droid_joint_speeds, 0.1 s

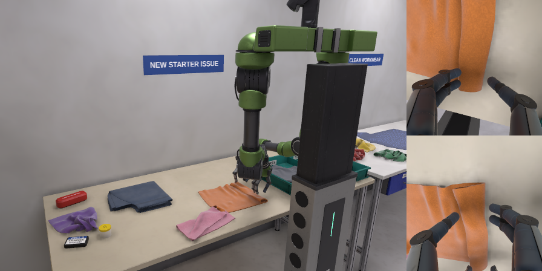R joints -6 8 75 48 -81 89, 506 -77 55, 0 14 -99, 0 -99 -14, 53, tips 0 -36 146, 12 35 147, -12 34 147. L joints -47 -1 90 21 -67 133, 334 -82 55, 0 18 -98, 0 -98 -18, 47, tips 0 33 146, 12 -31 147, -12 -32 147. Torso joints 788. Base. Camera -803 968 815, 83 -49 -28, -51 -86 0

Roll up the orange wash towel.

[0.20, 0.08, -0.41, 0.43, -0.04, -0.43, 0.57, 0.000, 0.000, 0.000, 0.000, 0.000, 0.000, 0.000, 0.000, 0.000, -0.19, 0.28, -0.46, -0.41, -0.10, 0.28, 0.62, 0.000, 0.000, 0.000, 0.000, 0.000, 0.000, 0.000, 0.000, 0.000, 0.000, 0.000, 0.000, 0.00]
